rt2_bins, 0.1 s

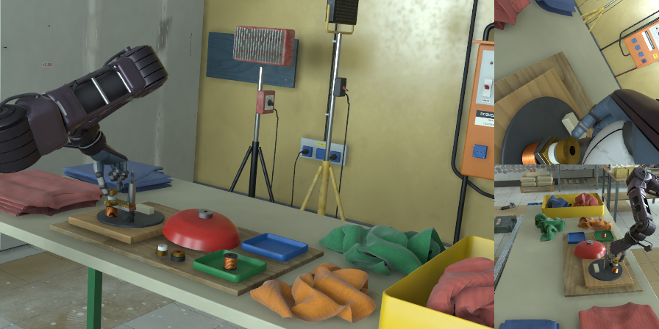R 503 4 104, 2 -26 -97, 100 5 0, 18, tips 13 18 104, 13 61 105, 5 36 62, -8 34 55, -18 32 50. Base. Camera -644 -1062 505, 84 51 -20, 53 -84 7

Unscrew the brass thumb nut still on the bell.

0 128 128 128 129 126 88 196 128 128 128 128 128 128 128 128 128 128 128 128 128 128 128 128 128 128
